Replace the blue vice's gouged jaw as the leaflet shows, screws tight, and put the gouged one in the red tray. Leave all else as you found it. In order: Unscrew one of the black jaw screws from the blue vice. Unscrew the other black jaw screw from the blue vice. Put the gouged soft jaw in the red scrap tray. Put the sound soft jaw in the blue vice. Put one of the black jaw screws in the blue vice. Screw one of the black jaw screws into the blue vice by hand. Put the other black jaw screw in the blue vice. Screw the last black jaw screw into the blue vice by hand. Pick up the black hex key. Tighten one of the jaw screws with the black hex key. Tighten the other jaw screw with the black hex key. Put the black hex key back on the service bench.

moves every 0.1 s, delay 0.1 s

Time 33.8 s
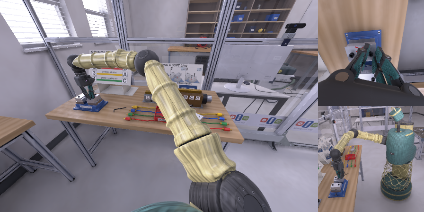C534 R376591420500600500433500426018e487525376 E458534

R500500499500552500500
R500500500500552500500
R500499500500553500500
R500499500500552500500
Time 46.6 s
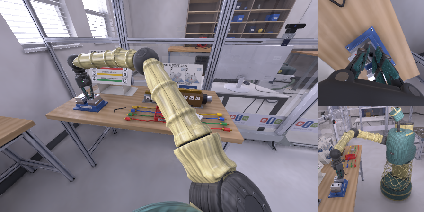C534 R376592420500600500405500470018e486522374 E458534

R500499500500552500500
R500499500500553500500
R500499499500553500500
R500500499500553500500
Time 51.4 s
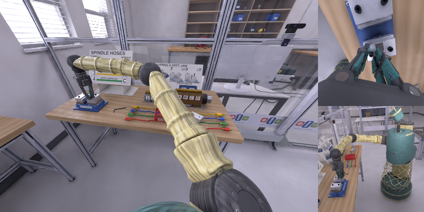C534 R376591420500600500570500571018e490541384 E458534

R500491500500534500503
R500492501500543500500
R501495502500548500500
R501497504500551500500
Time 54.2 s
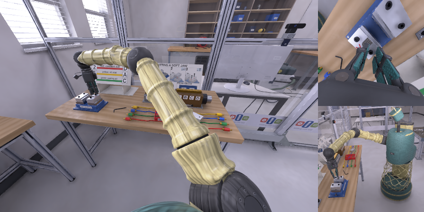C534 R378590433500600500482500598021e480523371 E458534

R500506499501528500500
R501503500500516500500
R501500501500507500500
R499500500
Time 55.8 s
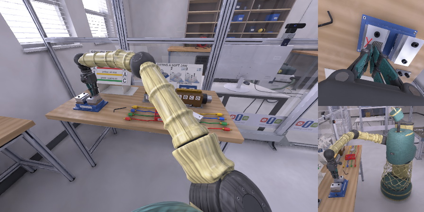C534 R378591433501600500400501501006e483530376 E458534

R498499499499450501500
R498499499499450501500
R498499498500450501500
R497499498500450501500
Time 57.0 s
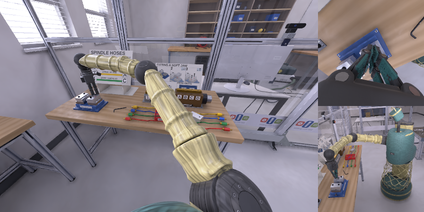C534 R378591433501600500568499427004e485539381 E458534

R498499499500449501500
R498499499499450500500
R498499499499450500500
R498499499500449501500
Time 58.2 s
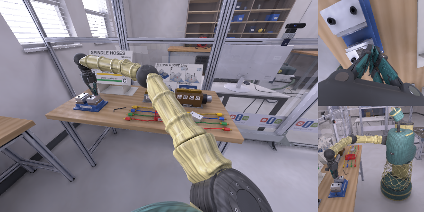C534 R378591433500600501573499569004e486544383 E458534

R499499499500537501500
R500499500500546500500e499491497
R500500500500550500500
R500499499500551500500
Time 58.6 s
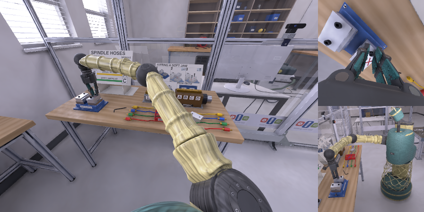C534 R378591433500600500599500510018e486541382 E458534

R500500500500550500500
R500500500500550500500
R500499499500550500500
R500499499500550500500
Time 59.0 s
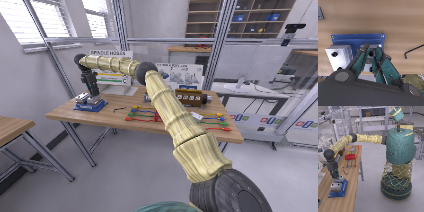C534 R378591433501600500578499437018e486539381 E458534

R500500500500550500500
R500500500501551500500e499491496
R500499499501550500500
R500498499500550500500
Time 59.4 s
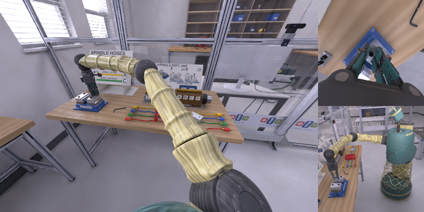C534 R378591433501600500512500401018e485536380 E458534

R500500500500550500500
R500500500500550501500
R500499500501550500500
R500499500500550500500
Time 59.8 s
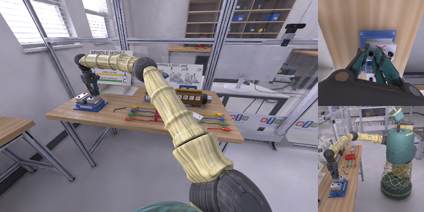C534 R378591433500600500439500421018e485534378 E458534

R500500499500551500500
R500500499500550500500
R500499499501550500500e497490494
R500499500501550500500
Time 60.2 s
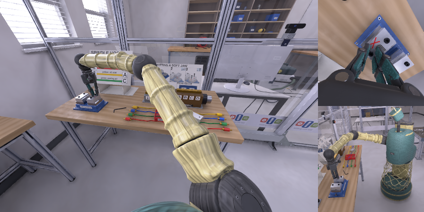C534 R378591433500600500401500487018e484530376 E458534

R500499500500550500500
R500500500500551500500
R500500500500551500500
R500499499500552500500
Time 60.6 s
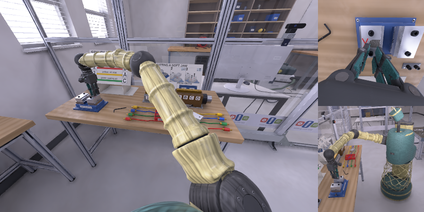C534 R378591433500600500420500561018e483527374 E458534

R500499499500553500500
R500500500500552500500
R500500500500549500500e494490491
R500499499500541500482
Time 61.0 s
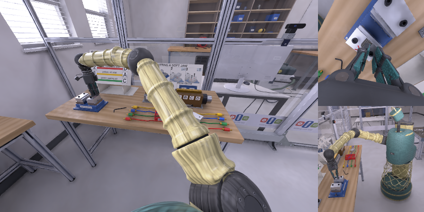C534 R378591433500600500488500599018e481523371 E458534

R499499499501509500500
R500500500501475500500
R500500500500456500500
R500500500499449500500
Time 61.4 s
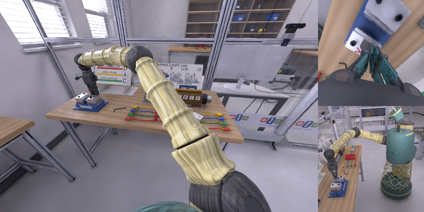C534 R378591433500600500467500594004e481524372 E458534

R500500500500447500500
R500499500500447500500
R500499500500448500500
R500499499500449500500
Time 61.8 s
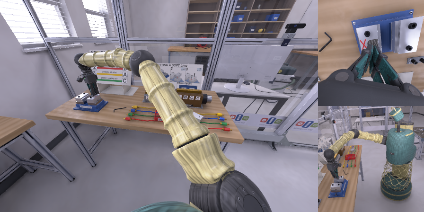C534 R378591433500600500409500541004e483528375 E458534

R500499499500450500500
R500499499499450500500
R500499499499450500500
R500499499499449500500
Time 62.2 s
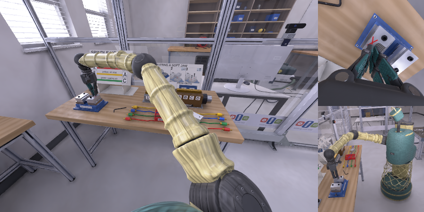C534 R378591433500600500406500465004e484531377 E458534

R500499499500449500500
R500499499500450500500
R500499499499450500500e500505502
R500499499499449500500
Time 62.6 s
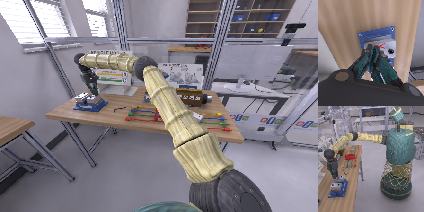C534 R378591433500600500458500409004e485534379 E458534

R500499499500450500500
R500499499500450500500
R500499499500450500500
R500499499500449500500
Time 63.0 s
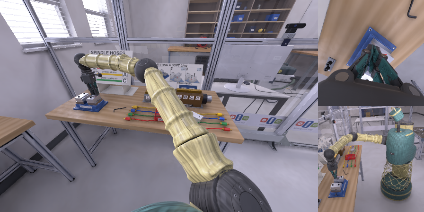C534 R378591433500600500533500406004e486537380 E458534

R500499499500450500500
R499499499500450499500
R499499499500450499500
R499499499500450500500
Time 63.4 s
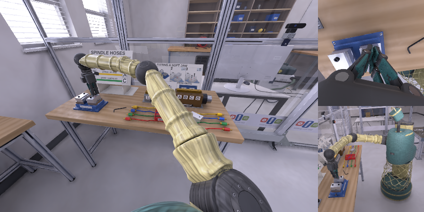C534 R378591433500600500590500456004e486539381 E458534

R500499499499449500500
R500499500499449500500
R499499499500450500500
R499499499500453500500
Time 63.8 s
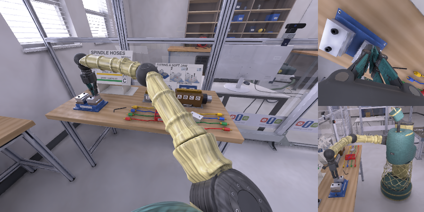C534 R378591433500600500595500532003e487542382 E458534

R500499499500458500512
R500499499500486500500
R500500499500521500500
R499500499500542500500e499493497
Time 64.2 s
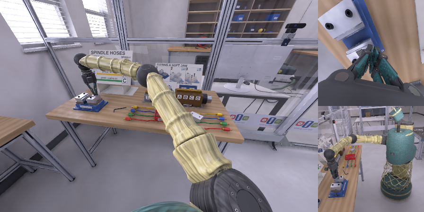C534 R378591433500600501587499549003e487543383 E458534

R499500499500549500500
R499500499500550500500
R500500500500551501500
R501499500500551501500
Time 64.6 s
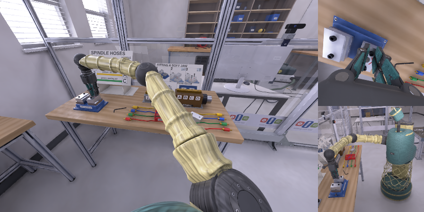C534 R378592433500600500597500476018e486540382 E458534

R501499500500550500500
R499500499500550500500
R499500499500550500500
R500499500500550500500
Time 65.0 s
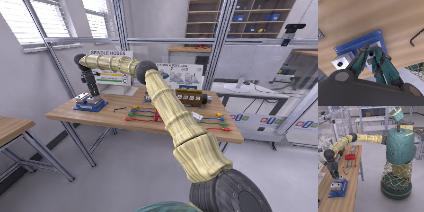C534 R378592433500600500552500415018e486538381 E458534

R500499500500551500500
R500499500500551500500e498490495
R500499500500550500500
R500499499500550500500
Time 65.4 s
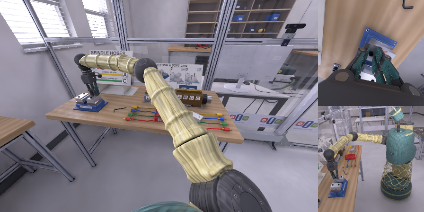C534 R378591433500600500477500403018e485535379 E458534

R500500499500550500500
R501500500501551500500
R500499500501551500500
R500499500500550500500
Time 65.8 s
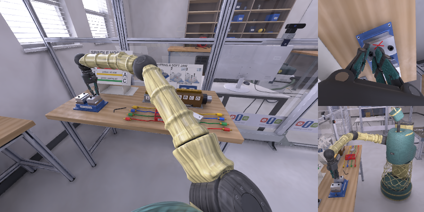C534 R378591433500600500415500447018e484532377 E458534

R500500499500550500500
R500500499500550500500
R500499500500550500500
R500499500500550500500
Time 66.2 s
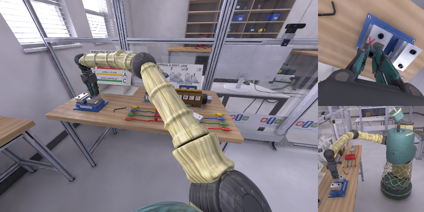C534 R378591433500600500402500521018e483529376 E458534

R500500500500551500500
R500499499500552500500
R500499499500553500500e494489491
R500500500500552500500
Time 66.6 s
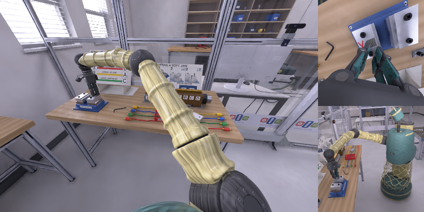C534 R378591433499600500447500585018e482525373 E458534

R500499500501550500500
R500499500500545500500
R500500499500530500500
R500500500500512499500
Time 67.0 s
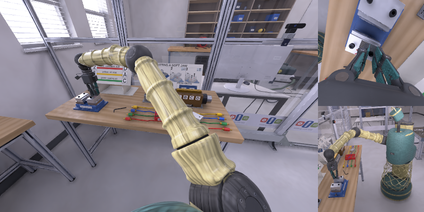C534 R378591433499600500509500600018e480522370 E458534

hold
R500499499500500500500
R500499499
R500499500500499500482
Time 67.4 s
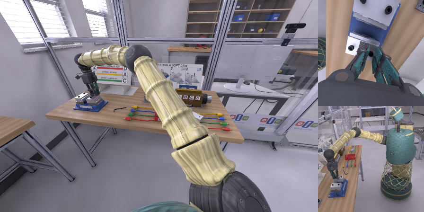C534 R378591433500600500511500599018e480521370 E458534

R499500500500487500500
R499500500500469500500
R500500500500456500500
R500500500500450500500
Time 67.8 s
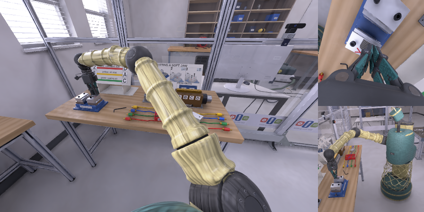C534 R378591433500600500470500595004e481524372 E458534

R500500500500448500500
R500500500500447500500
R500500500500447501500
R500500500499448500500
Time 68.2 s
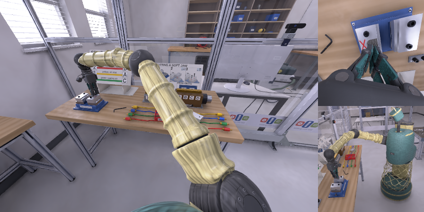C534 R378591433500600500410500544004e483527375 E458534

R500500499499450500500
R499500499500450500500
R500500499500450500500
R500500500499450500500e501505503
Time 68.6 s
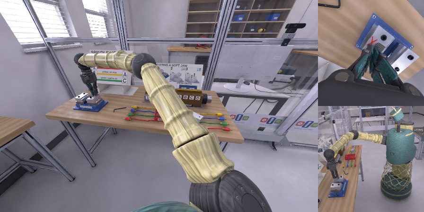C534 R378591433500600500405500469004e484531377 E458534

R500500500499450500500
R500500499500450500500
R500500499500449500500
R500500499499450500500
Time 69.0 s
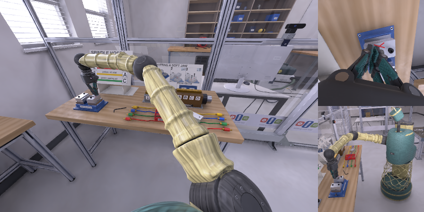C534 R378591433500600500454500411004e485533378 E458534

R500500499499450500500
R500500499500450500500
R500500499500449500500
R500500499499449500500
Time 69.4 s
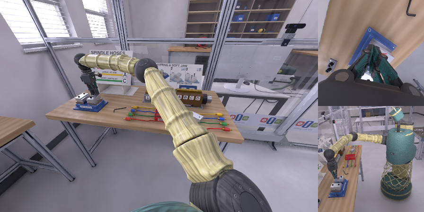C534 R378591433500600500530500405004e486537380 E458534

R499500499499450500500
R499500499500450500500
R499500499500450500500
R500500499500449500500
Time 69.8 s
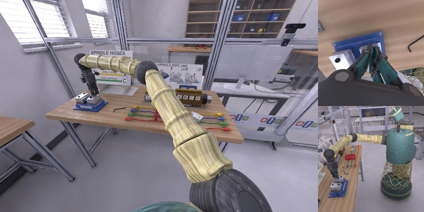C534 R378591433500600500588500453004e486540381 E458534

R500500499500450500500
R500500499500450500500
R499500499500450500500
R499500499500452500500
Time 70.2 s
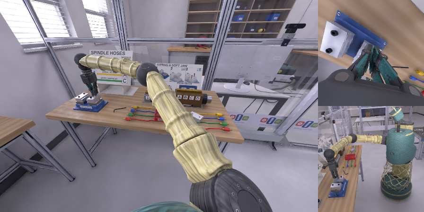C534 R378591433500600500596500528004e487542383 E458534

R499500499500454500512
R499500499500479500500
R500501500500516500500
R500500500500539500500
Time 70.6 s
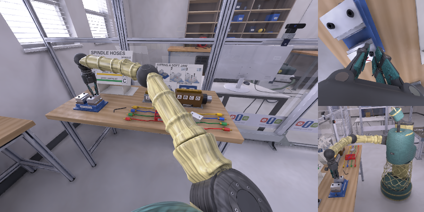C534 R378591433500600500586500552018e487543383 E458534

R500499500500548500500e498491496
R500499499500550500500
R500499499500550500500
R500500500500550500500
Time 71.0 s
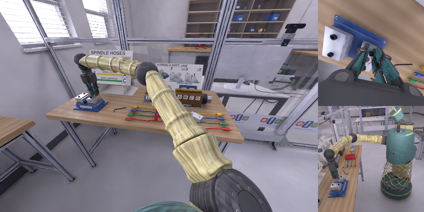C534 R378591433500600500598500479018e486540382 E458534

R500500500500550500500
R500499499500551500500
R500499499500550500500
R500500500500550500500
